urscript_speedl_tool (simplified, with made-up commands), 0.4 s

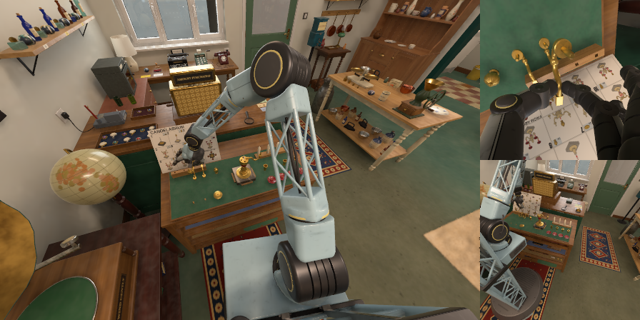R -287 736 621, -31 93 19, -95 -32 4, 2, tips 0 -14 175, 30 95 176, 0 11 178, -30 95 176. Base. Head -8 49. Camera 910, 0 75 66, 100 0 0

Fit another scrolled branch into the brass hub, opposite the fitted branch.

speedl(in_tool([-0.039, -0.190, -0.156, 0.16, -0.26, 1.06]), a=5)
rq_move(255)
set_thumb([0.000, 0.000, 0.000])
set_index([0.000, 0.000, 0.000])
set_middle([0.000, 0.000, 0.000])
set_ring([0.000, 0.000, 0.000])
set_base([0.000, 0.000, 0.000])
set_head([0.00, 0.00])
